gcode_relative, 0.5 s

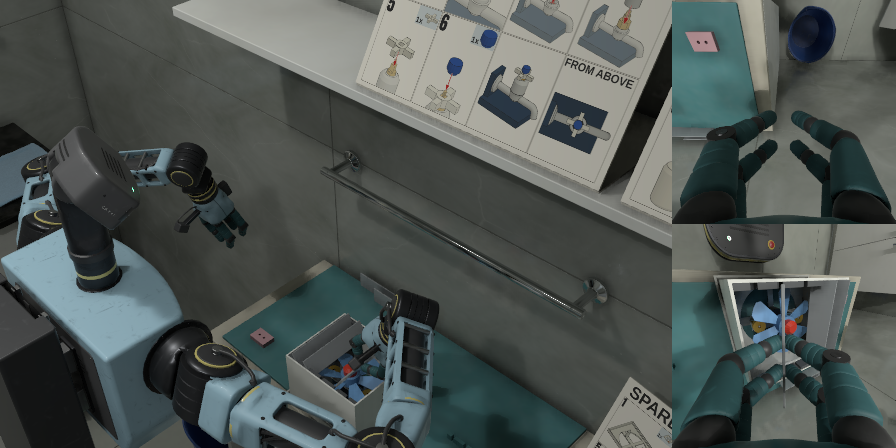R 408 -217 161, 7 51 -85, -1 86 52, 0, tips 18 -7 130, 19 6 131, -19 6 131, -19 -7 130. L 447 236 180, 34 0 -94, 1 100 0, 14, tips 19 15 131, 19 -15 131, -19 -15 131, -19 15 131. Camera -334 -983 1264, 53 60 -60, 72 -69 -5

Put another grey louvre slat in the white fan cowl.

T1 G91 G1 X-3.3 Y2.2 Z-6.6 A0.0 B0.7 C0.6 S0.5
T2 G91 G1 X0.0 Y0.0 Z0.0 A0.0 B0.0 C0.0 S14.0
